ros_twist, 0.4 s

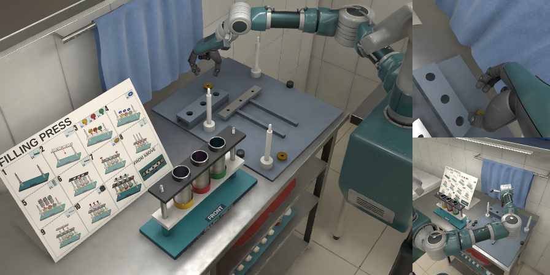R 701 -146 149, 0 -4 -100, 91 41 -2, 44, tips 15 17 124, 24 76 125, 7 76 125, -10 40 66, -22 39 60. Base. Camera -121 808 1036, 48 -55 -68, -76 -65 -1

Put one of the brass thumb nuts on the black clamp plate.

twist: {linear: {x: 0.112, y: -0.144, z: -0.140}, angular: {x: 0.06, y: 0.02, z: 0.17}}
gripper: {position: 0.044}
thumb: {thumb_x: 0.000, thumb_y: 0.000, thumb_z: 0.000}
index: {index_x: 0.000, index_y: 0.000, index_z: 0.000}
middle: {middle_x: 0.000, middle_y: 0.000, middle_z: 0.000}
ring: {ring_x: 0.000, ring_y: 0.000, ring_z: 0.000}
little: {little_x: 0.000, little_y: 0.000, little_z: 0.000}
cmd_vel: {linear: {x: 0.000, y: 0.000}, angular: {z: 0.000}}
